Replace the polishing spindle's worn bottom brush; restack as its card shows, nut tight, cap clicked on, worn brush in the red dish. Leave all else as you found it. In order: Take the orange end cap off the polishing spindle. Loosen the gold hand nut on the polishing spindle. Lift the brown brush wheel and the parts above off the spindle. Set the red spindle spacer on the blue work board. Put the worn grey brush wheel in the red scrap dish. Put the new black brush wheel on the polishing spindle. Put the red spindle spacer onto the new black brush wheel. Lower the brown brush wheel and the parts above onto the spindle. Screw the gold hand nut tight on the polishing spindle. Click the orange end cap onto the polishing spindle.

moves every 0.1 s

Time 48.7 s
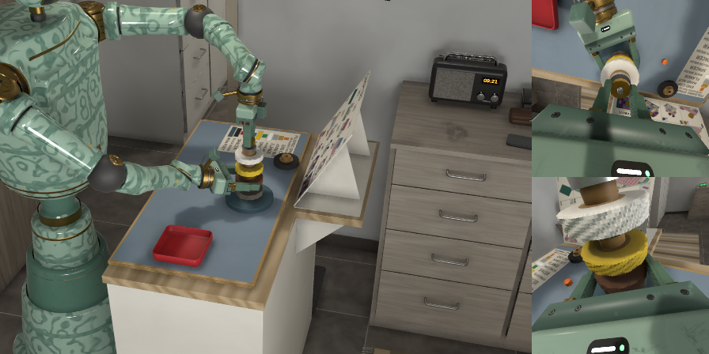C534 R500793689592525531532500405077e412745620 L497760685499600500512500599031e461698748

L500499500501441499500
L500499500501441499500
L500499500501441499500
L500499500501445500500
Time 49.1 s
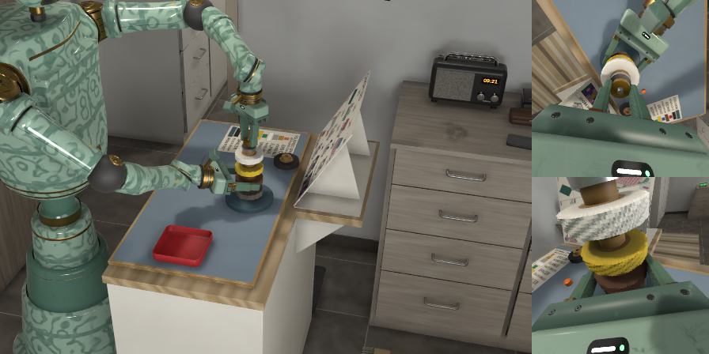C534 R500793689592525531532500405077e412745620 L497760685500600499430500572031e461692747

L500499500501466500500
L500499500501488500500
hold
hold
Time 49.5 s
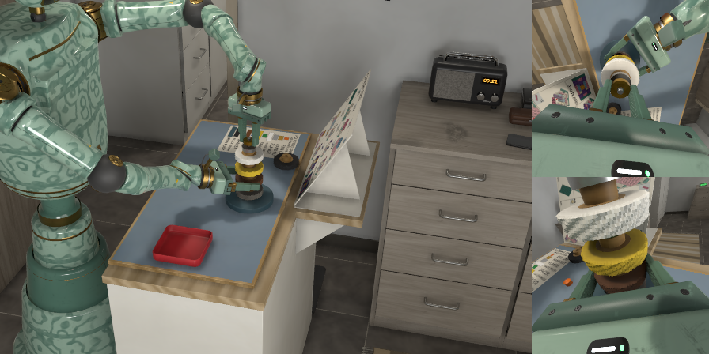C534 R500793689592525531532500405077e412745620 L497760685500600499417500556031e461690747

L500499500501501500510
L500499500501506500500
L500500500501526500500
L499500500501548500500
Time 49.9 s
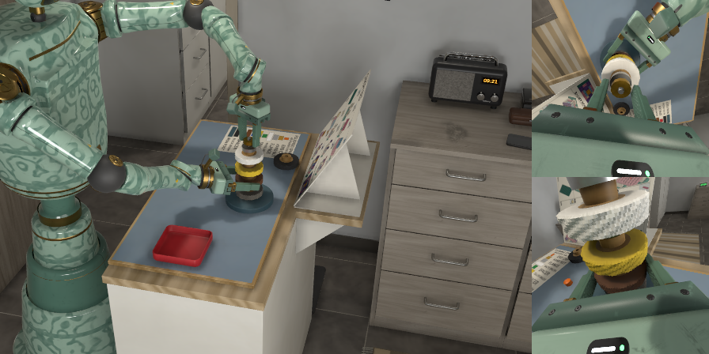C534 R500793689592525531532500405077e412745620 L497760685500600500436500577041e461691746

L499500500500557501500
L500500500500558501500
L500500500500559500500e500511503
L499500500499559500500
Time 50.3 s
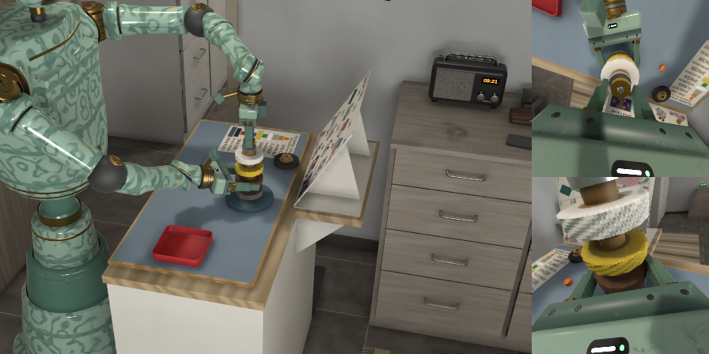C534 R500793689592525531532500405077e412745620 L497760685500600500519500598041e461697747

L499500500500559501500
L500500500500559500500
L499500500500559501500
L500500500500559501500
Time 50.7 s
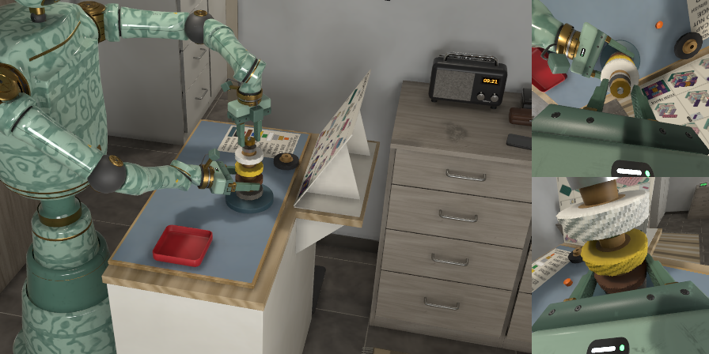C534 R500793689592525531532500405077e412745620 L497760685500600501589500546041e461703748

L500500500499558500500
L499500500499558500500
L499500500500559500500
L500500499500559500500
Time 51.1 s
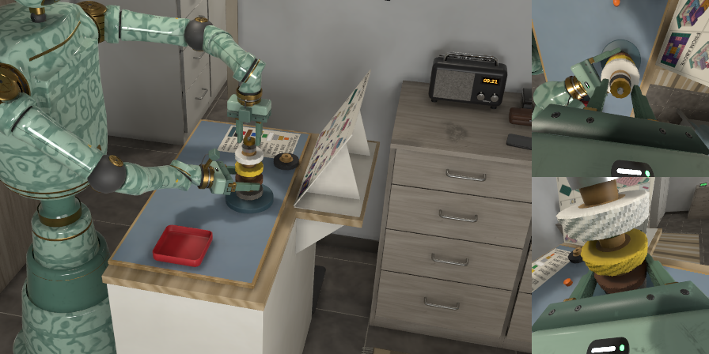C534 R500793689592525531532500405077e412745620 L497760685500600500592500461041e461708748

L500500499500559501500
L499500500500559501500
L499500500499559500500
L500500500499559500500
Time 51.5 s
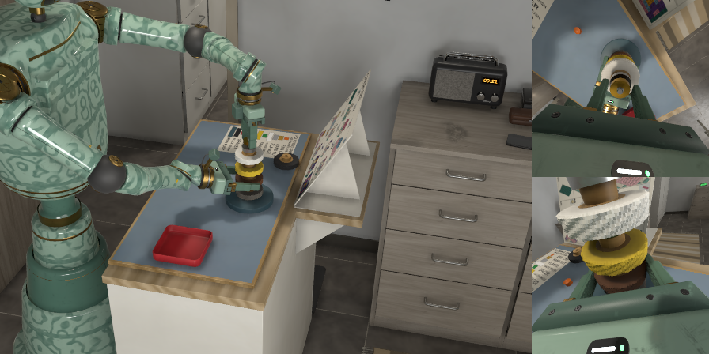C534 R500793689592525531532500405077e412745620 L497760685500600500527500404041e460713747

L500500500500559500500
L499499500500559500500
L499499500499558501500
L499500500499554501460
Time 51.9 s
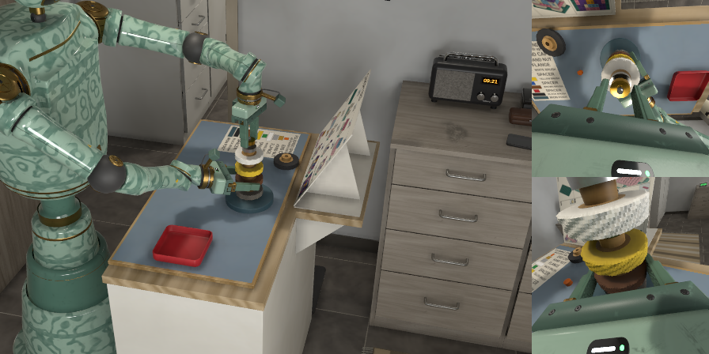C534 R500793689592525531532500405077e412745620 L497760685500600499443499418041e459718746

L500500500500533500500
L500500499500507499500
L500500499500476499500
L499500500500452500500
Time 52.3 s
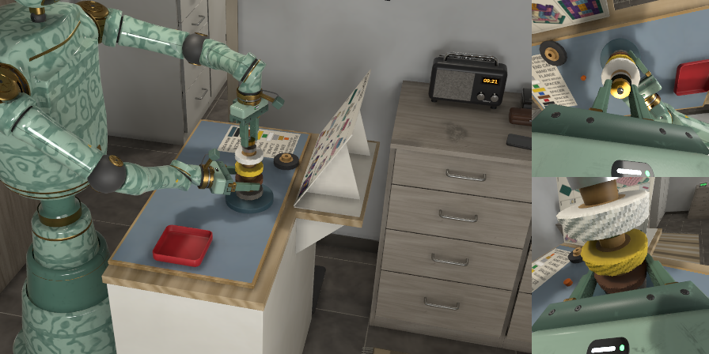C534 R500793689592525531532500405077e412745620 L497760685500600499449500414031e459718746

L499499500500442500500
L499499500501441499500
L499499500501441499500
L499499500501441500500
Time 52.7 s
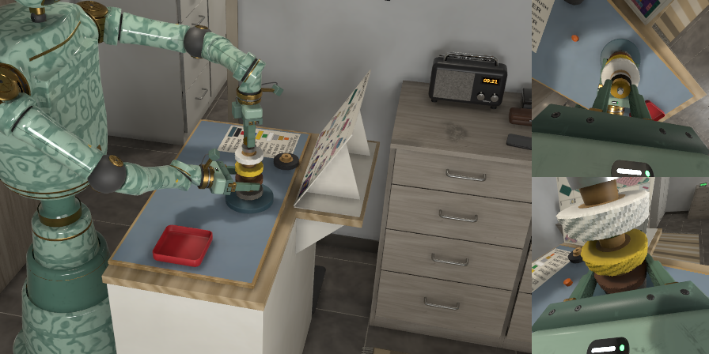C534 R500793689592525531532500405077e412745620 L497760685500600499535499406031e460714748

L500499500501441500500
L500499500501441500500
L500499500502441500500
L500499500502441500500
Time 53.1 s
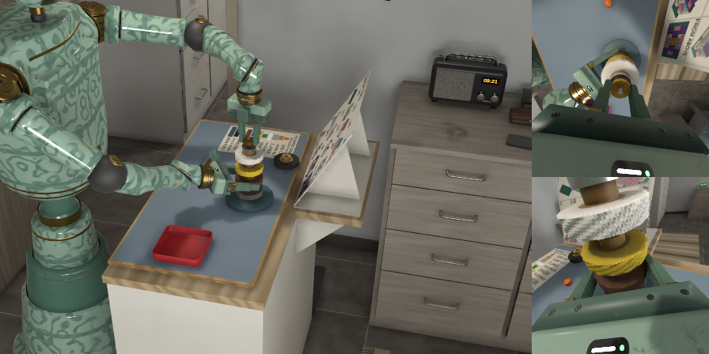C534 R500793689592525531532500405077e412745620 L497760685500600500595500468031e461709748

L500499500501441500500
L500499500501440500500
L500499500501441500500
L500499500501441500500
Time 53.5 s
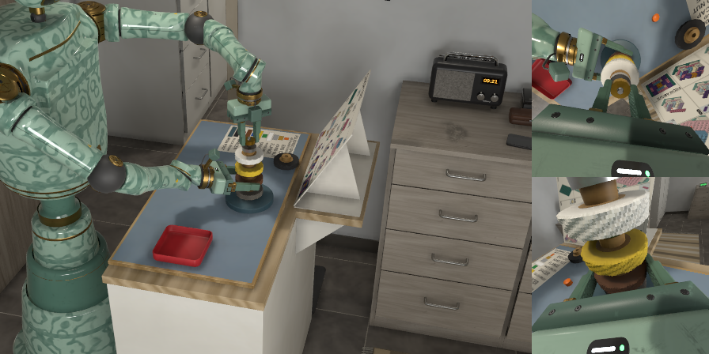C534 R500793689592525531532500405077e412745620 L497760685500600499584500554031e461703748

L500498500501441500500
L500498500501441500500
L500497500502441500500
L500496500502441500500e499481496
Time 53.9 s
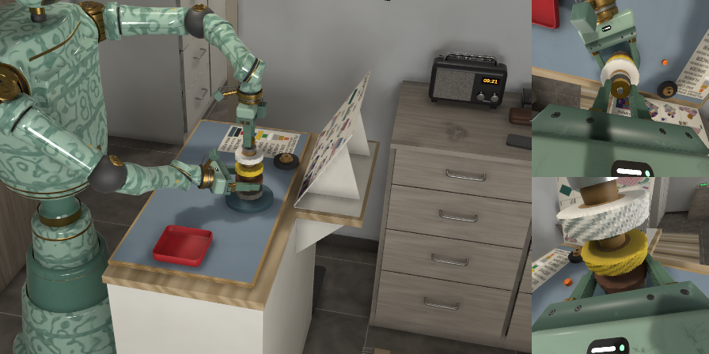C534 R500793689592525531532500405077e412745620 L497760685499600499510501599031e461698748

L500495499501441499500
L500495499502441499500
L500495500502441500500
L500498500500445500500
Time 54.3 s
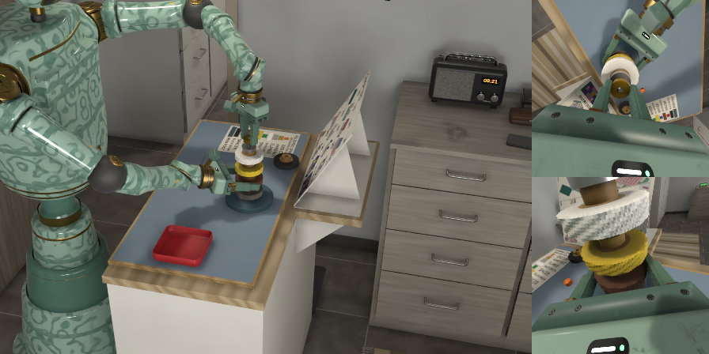C534 R500793689592525531532500405077e412745620 L497759685499600500429499571031e461691746

L500499500500466499500
L499499500500488499500
hold
L500500500
hold
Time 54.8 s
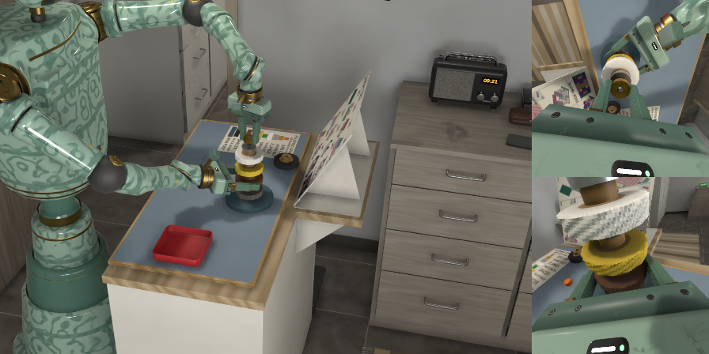C534 R500793689592525531532500405077e412745620 L497759685500600500416500555031e461689746

R499500500
R499495500 L499497500
R499489500 L499495500500500501515
R500486500
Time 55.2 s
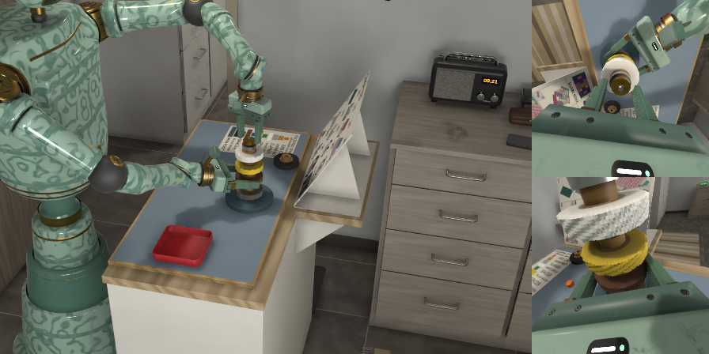C534 R500791689591526531532500405077e413744618 L497758685499600500416499555046e461689746

R500488500 L499497500500499500500
R500488501
R498488501 L498496500
L497486500
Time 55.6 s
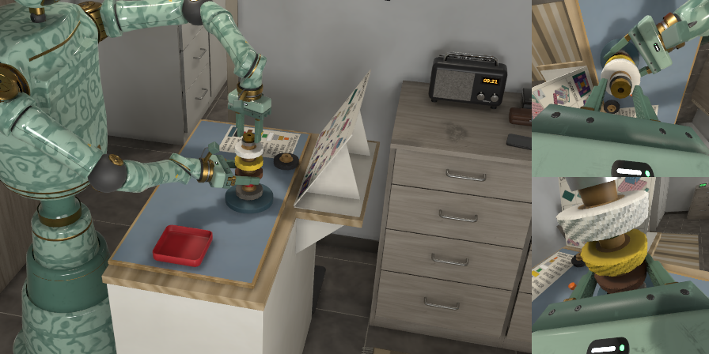C534 R500787689592525531532500405077e413742617 L497756685499600500416499554046e460688746

R498501499 L499478502500503499500
R499501498 L497481508499516497500
R500500498 L493489514498531495500
R500500500 L491496519498542493500
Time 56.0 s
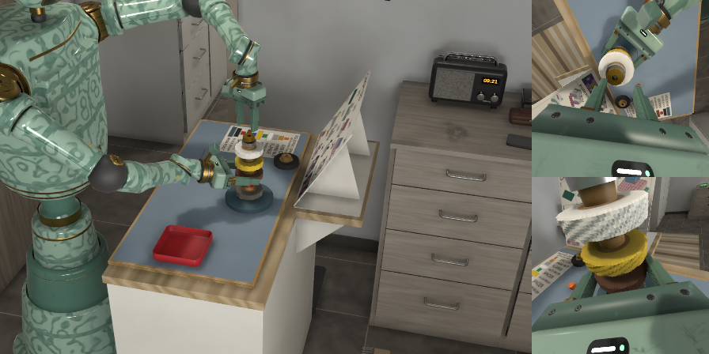C534 R500788689592525531532500405077e413742617 L495749690505600497438505578046e460685753

R501500501 L490500522499547491500
R500499501 L490501522500548490500
R498499500 L490501522502548490500
L491502521504547489500
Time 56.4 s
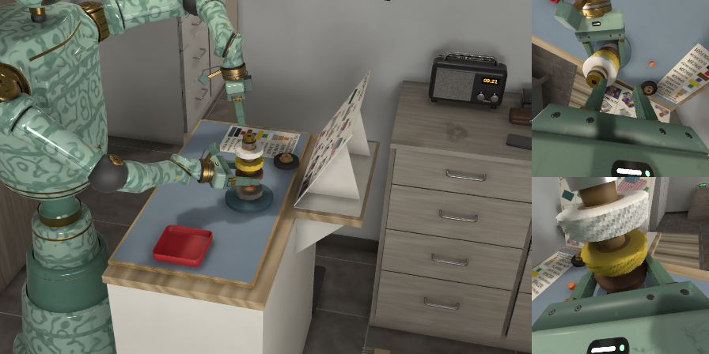C534 R500788689592525531532500405077e413743617 L492750699517598491507508599046e457690770

L491503519505547489500
L492505517506547488500
L493507517507547487500
L493508516508547486500e486511527
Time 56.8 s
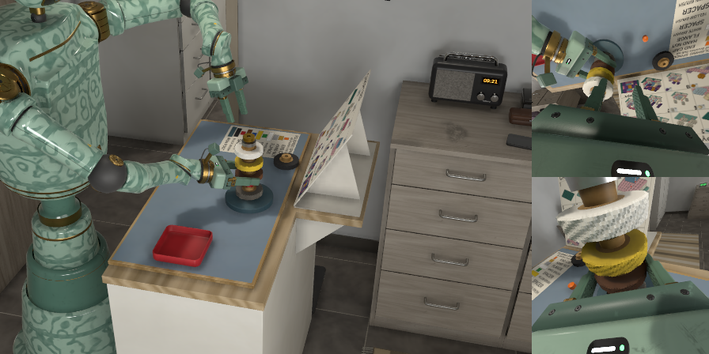C534 R500788689592525531532500405077e413743617 L489753707528595484571491570046e452696783

R499497500 L494509513509546485500
R499489499 L495510511511545483500
R500480499 L495512511512544483500
R500474500 L495514510513544482500
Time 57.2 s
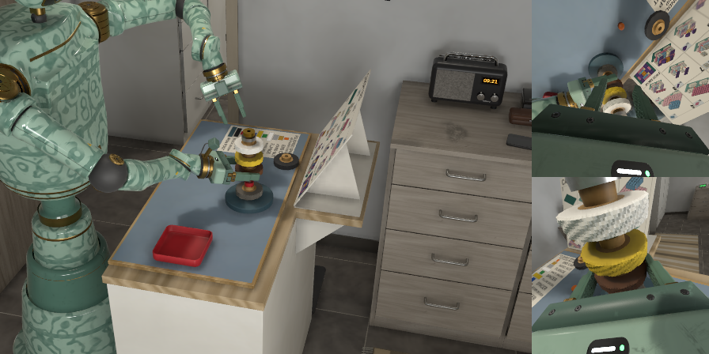C534 R500783689592525531532500405077e414741615 L487758712538589477592462508046e446702793

R499470500500501500500 L496515508514544481500
R499470500e507483492 L497516506515543481500
R500470500 L498518504516542480500
R500469500 L498520503517541478500
